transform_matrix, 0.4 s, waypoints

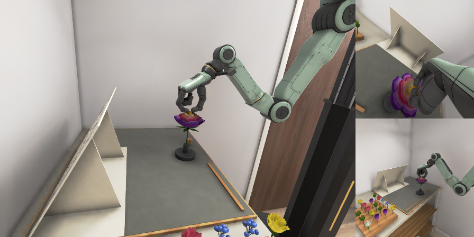R 599 166 204, 0 0 -100, 93 38 0, 1, tips 22 41 129, 24 68 131, 8 53 83, -13 50 74. Base. Camera 577 836 391, 9 -95 -31, -99 -13 9
matrix: -0.377 0.926 -0.002 0.599 0.926 0.377 -0.001 0.166 -0.001 -0.002 -1.000 0.204; gripper: 0.001; thumb: 0.022 0.041 0.129; index: 0.024 0.068 0.131; middle: 0.008 0.053 0.083; ring: -0.013 0.050 0.074
base: 0.000 0.000 0.000

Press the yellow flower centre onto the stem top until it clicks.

matrix: -0.377 0.926 -0.002 0.598 0.926 0.377 -0.002 0.169 -0.001 -0.002 -1.000 0.204; gripper: 0.000
